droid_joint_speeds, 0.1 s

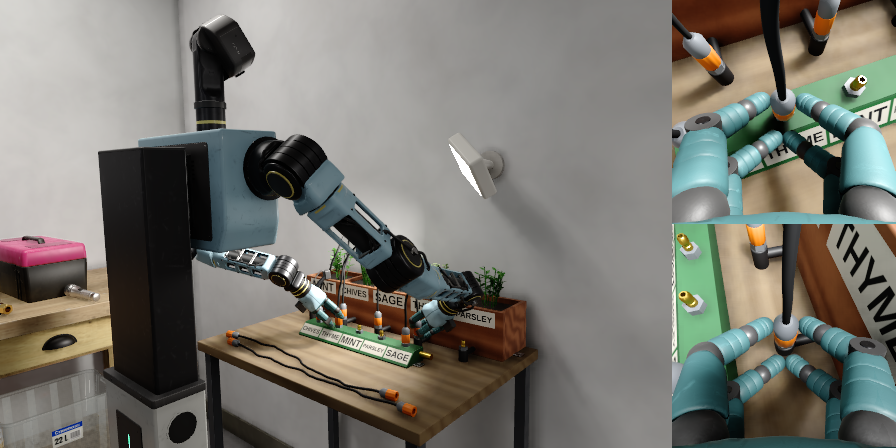R joints 36 22 -29 45 86 -65 -1, 576 -169 857, 20 72 -67, 97 -26 2, 19, tips 19 -16 130, 19 20 131, -19 8 128, -19 -7 128. L joints 30 37 -74 104 0 -53 151, 481 71 865, 65 -22 -73, -34 -94 -3, 19, tips 19 17 130, 19 -19 132, -19 -9 128, -19 6 128. Torso joints 817. Base. Camera -537 -909 1305, 72 68 -11, 68 -73 -2

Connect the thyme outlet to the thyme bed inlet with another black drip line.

[0.00, 0.00, 0.00, 0.01, 0.00, 0.00, 0.00, 0.70, 0.000, -0.031, 0.005, 0.000, 0.011, 0.000, 0.000, 0.055, 0.010, 0.000, -0.056, 0.015, 0.00, 0.00, 0.00, 0.00, 0.00, 0.00, 0.00, 0.70, 0.000, 0.026, 0.001, 0.000, -0.021, -0.004, 0.000, -0.050, 0.010, 0.000, 0.061, 0.010, -0.001, 0.000, 0.000, 0.00]
